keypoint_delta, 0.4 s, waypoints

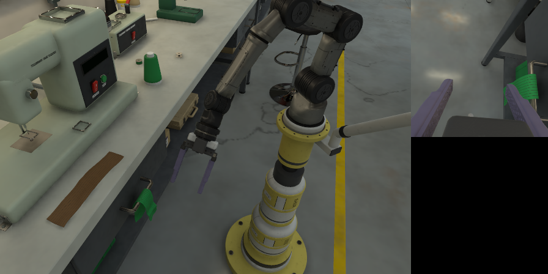R -37 645 545, -33 77 -54, -93 -18 32, 70. Camera 771, 1 65 76, 100 -2 0

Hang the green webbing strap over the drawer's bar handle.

done
